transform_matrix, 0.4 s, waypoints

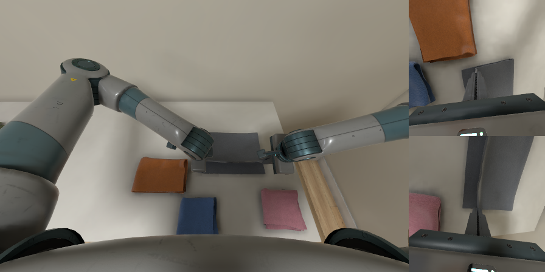R 422 -256 884, 29 -1 -96, 96 -2 29, 3. L 431 15 878, 29 -1 -96, 96 -2 29, 3. Base. Head 0 55. Camera 127 -2 1488, 57 0 -82, 0 -100 0
right matrix: 0.018 0.956 0.293 0.422 1.000 -0.017 -0.006 -0.256 -0.001 0.293 -0.956 0.884; gripper: 0.003
left matrix: 0.018 0.955 0.295 0.431 1.000 -0.017 -0.006 0.015 0.000 0.295 -0.956 0.878; gripper: 0.003
base: 0.000 0.000 0.000
head: 0.000 0.960

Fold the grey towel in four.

right matrix: 0.019 0.938 0.345 0.400 1.000 -0.018 -0.005 -0.257 0.002 0.345 -0.939 0.848; gripper: 0.000
left matrix: 0.017 0.939 0.344 0.415 1.000 -0.015 -0.008 0.014 -0.002 0.345 -0.939 0.848; gripper: 0.000
base: 0.001 0.000 0.000
head: 0.000 0.959
